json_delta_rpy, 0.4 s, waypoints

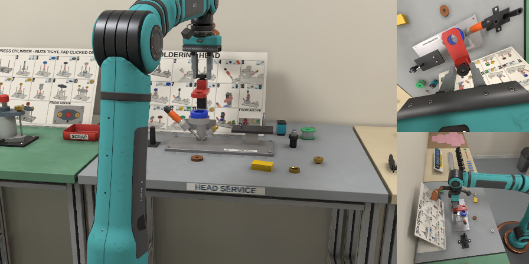R 695 170 220, 0 0 -100, -20 98 0, 33. Camera -568 -568 468, 82 49 -28, 51 -86 0

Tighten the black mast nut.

{"arm": {"position": {"x": -0.1, "y": -0.2, "z": 0.3}, "rotation": {"roll": 0.4, "pitch": 0.0, "yaw": 59.8}}}
